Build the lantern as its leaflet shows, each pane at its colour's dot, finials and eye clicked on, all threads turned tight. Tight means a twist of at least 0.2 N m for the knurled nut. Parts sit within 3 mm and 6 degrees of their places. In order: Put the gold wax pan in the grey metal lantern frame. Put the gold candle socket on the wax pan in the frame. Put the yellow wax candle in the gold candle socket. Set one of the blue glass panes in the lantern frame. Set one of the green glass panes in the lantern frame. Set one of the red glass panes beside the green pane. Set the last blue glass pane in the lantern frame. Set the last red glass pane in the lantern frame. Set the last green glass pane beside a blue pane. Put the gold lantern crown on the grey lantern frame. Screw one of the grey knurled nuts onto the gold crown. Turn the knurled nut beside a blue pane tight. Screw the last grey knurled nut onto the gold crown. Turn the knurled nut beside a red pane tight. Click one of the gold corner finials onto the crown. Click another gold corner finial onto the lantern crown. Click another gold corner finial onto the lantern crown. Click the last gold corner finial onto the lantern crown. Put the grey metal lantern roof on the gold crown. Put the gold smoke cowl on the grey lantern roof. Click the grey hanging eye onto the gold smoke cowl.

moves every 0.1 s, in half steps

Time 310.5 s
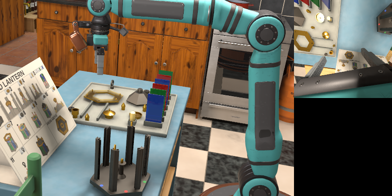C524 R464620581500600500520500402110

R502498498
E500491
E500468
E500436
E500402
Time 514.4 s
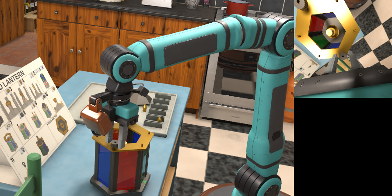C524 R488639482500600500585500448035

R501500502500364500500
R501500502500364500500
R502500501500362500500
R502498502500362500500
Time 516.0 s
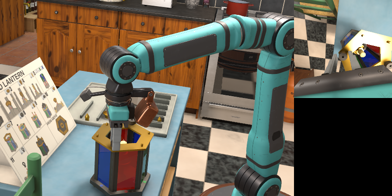C524 R488640482500600500481500598035

hold
R502498502500546500465
R502498502500590500500
R502498502500624500500
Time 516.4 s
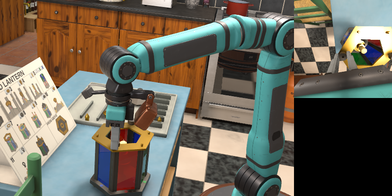C524 R488640482500600500511500599024

R502498502500636500500
R502498502500638500500
R501498502500640500500
R501498502500640500500
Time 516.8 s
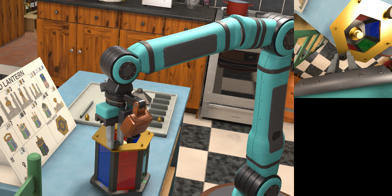C524 R488640482500600500579500561024

R501498501500640500500
R502498501500638500500
R502498501500638500500
R502498502500640500500
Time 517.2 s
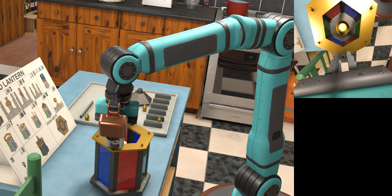C524 R488640482500600500599500485024

R502498502500640500500
R501498502500640500500
R501498502500638500500
R501498502500638500500
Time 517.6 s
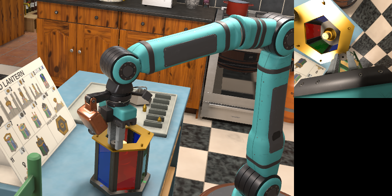C524 R488640482500600500557500418024

R502498501500640500500
R502498501500640500500
R501498503500640500500
R500498502500638500500
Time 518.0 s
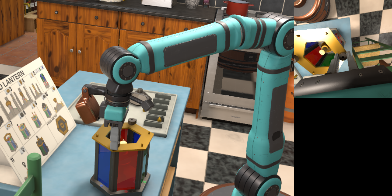C524 R488641482500600500479500402024

R500498502500638500500
R501498502500640500500
R501498502500640500500
R501498502500640500500
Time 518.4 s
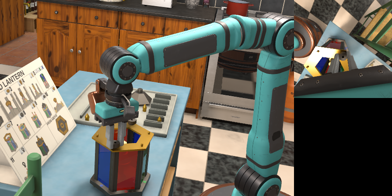C524 R488641482500600500415500448024

R500498503500638500500
R501498503500638500500
R501498502500638500500
R502498502500640500500
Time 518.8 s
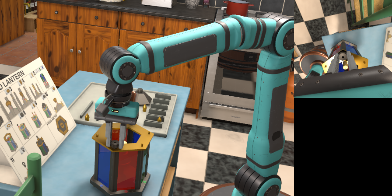C524 R488641482500600500403500526024

R500498502500624500511
R501498502500548500500
R501498502500462500500
R501498502500396500500
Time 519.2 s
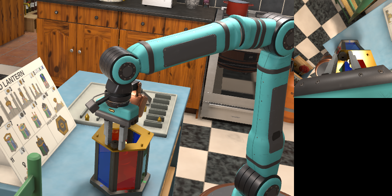C524 R488641482500600500411500545035

R501496502500368500500
R503496501500360500500
R502496502500358500500
R502498502500358500500
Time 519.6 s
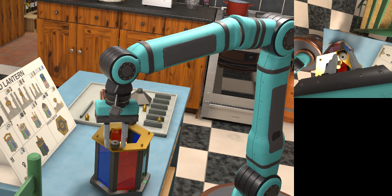C524 R488641482500600500406501467035

R501498502500358500500
R501498503499358502500
R503498502499358502500
R503498503498358501500
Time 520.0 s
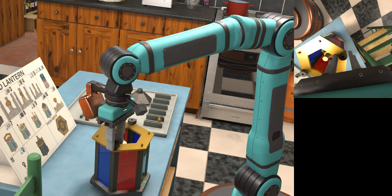C524 R488641482500600500461500408035

R503498501500358500500
R501498502500358500500
R502496502500358500500
R502496502498358500500
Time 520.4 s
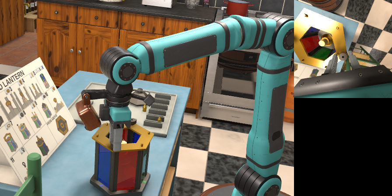C524 R488641482500600501532501405035

R501496503498358499500
R502498501498358499500
R501498501500360500500
R501498502500360500500
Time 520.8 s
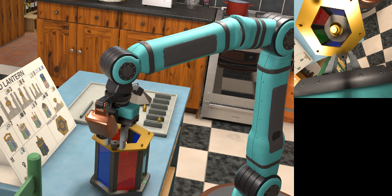C524 R488641482500600500595500469035

R501498502500358500500
R500498502500358500500
R502498502500358500500
R502498502500358500500
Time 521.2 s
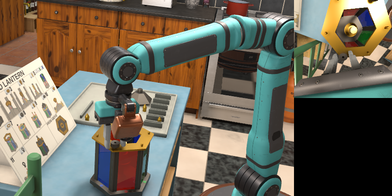C524 R488641482500600500587500549035

R502498501500358500500
R502498501500358500500
R501496501501358499500
R501496502502358499500
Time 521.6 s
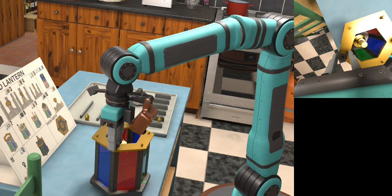C524 R488641482500600500522500597035

R501498502500366500500
R502498502500406500500
R502498502500450500500
hold
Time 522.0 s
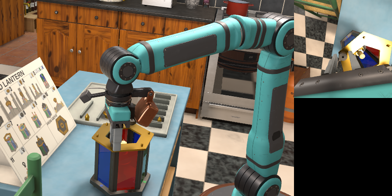C524 R488641482500600500471500596035

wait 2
R501498503500500500500
hold
R501498503500522500465
R502496501500564500500
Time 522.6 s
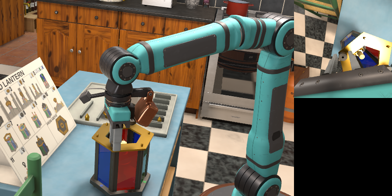C524 R488641482500600500473500596025

R502496501500604500500
R502496502500626500500
R502496502500632500500
R502496502500634500500
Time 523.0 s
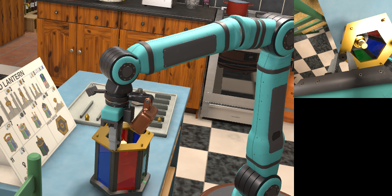C524 R488641482500600500537500593024

R503496501500634500500
R503496501500634500500
R501496501500634500500
R502496501500634500500
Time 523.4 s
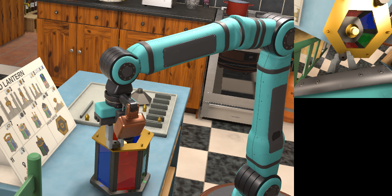C524 R488641482500600500592500540024

R502496501500634500500
R502496500500634500500
R502496502500634500500
R502496502500634500500
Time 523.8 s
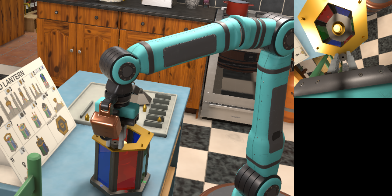C524 R488641482500600500593500464024

R501496502500632500500
R501496502500632500500
R501496501500634500500
R502496501500634500500
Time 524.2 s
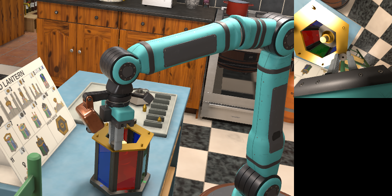C524 R488641482500600500550500413024

R502496501500634500500
R501496502500634500500
R500496502502634500500
R500496502502634500500
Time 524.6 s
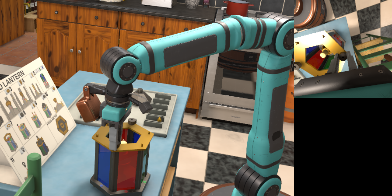C524 R488641482500600500465500406024

R501496502500634500500
R501496502500634500500
R501496501500634500500
R500496503500634500500
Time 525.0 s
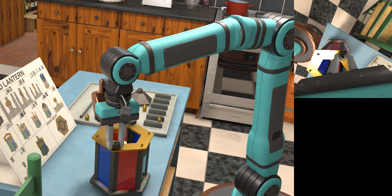C524 R488641482500600500409500459024

R501496503500634500500
R501496502500634500500
R502496502500634500500
R502496502500634500500
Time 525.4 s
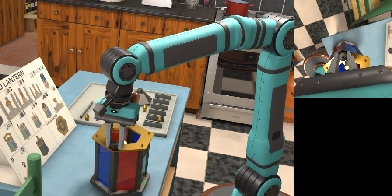C524 R488641482500600500406500535024

R501496504500586500511
R502496503500500500500
R501498502500420500500
R501498502500376500500
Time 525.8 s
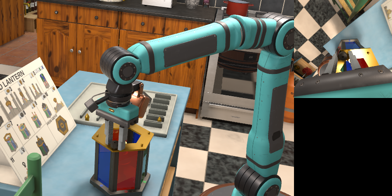C524 R488641482500600500414500551035

R501498502500362500500
R503498501500360500500
R502498502500358500500
R502498502500358500500
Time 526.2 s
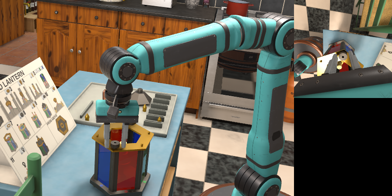C524 R488641482500600500404500473035

R501498502500358500500
R502496501500358500500
R502496501500358500500
R501496502498358501500
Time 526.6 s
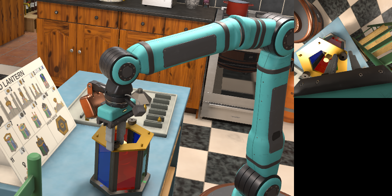C524 R488641482500600501455501411035

R501498502498358501500
R502498501498360501500
R502498502500360500500
R502498502500358500500
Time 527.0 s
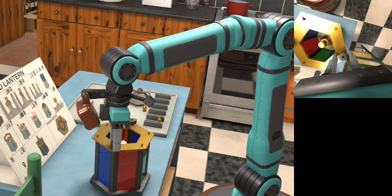C524 R488641482500600500535500406035

R501498503500358500500
R501498503498358499500
R501498501499358499500
R501496502499358498500
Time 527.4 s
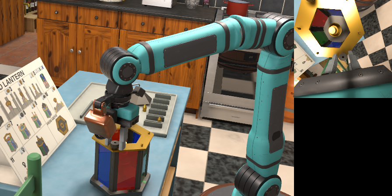C524 R488641482500600500593500463035

R503496501500358500500
R502496502500360500500
R502498502500360500500
R501498502500358500500
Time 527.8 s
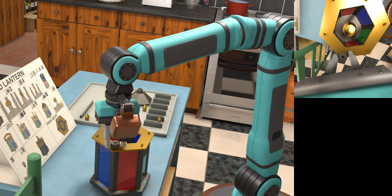C524 R488641482500600500590500543035

R501498503500358500500
R502498501500358500500
R501498502500358500500
R501498502500358500500
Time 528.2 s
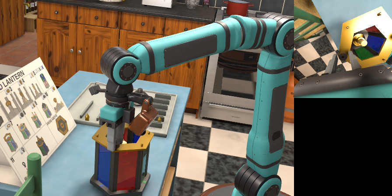C524 R488641482500600500529500596035

R501498502500384500500
R502496502500428500500
hold
hold
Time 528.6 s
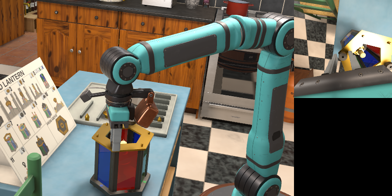C524 R488641482500600500478500598035

hold
hold
R501498502500544500465
R501498502500590500500
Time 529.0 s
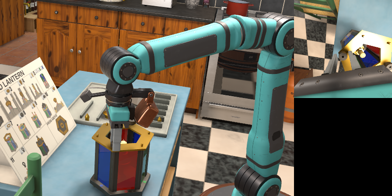C524 R488641482500600500478500598035

R502498502500624500500
R500498502500636500500
R500498502500638500500
R501498502500640500500
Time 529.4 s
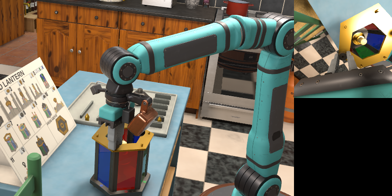C524 R488641482500600500554500584024

R501498502500640500500
R501498501500640500500
R501498503500638500500
R501498503500638500500
